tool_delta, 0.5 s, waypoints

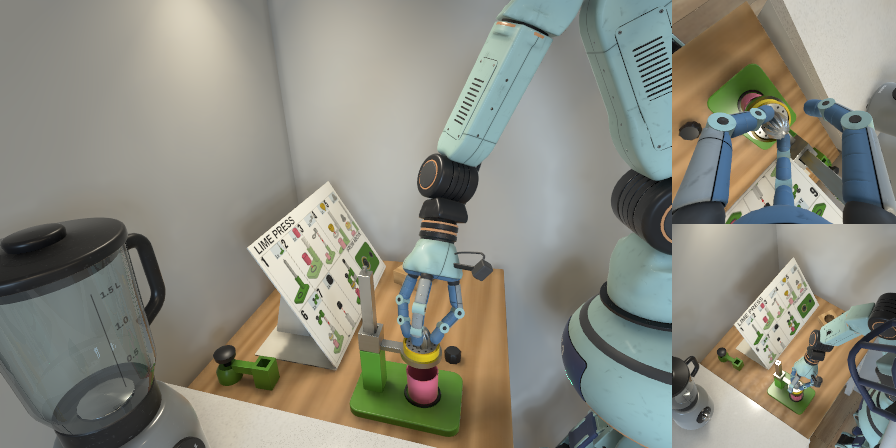R 94 409 504, -27 86 -43, -95 -31 -2, 41, tips 0 -22 146, 30 17 147, -26 14 149. Base. Camera 1402, -4 38 92, 99 11 0

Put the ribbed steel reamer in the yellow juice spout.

R498500503500501500485t500500499i500500500m501498499
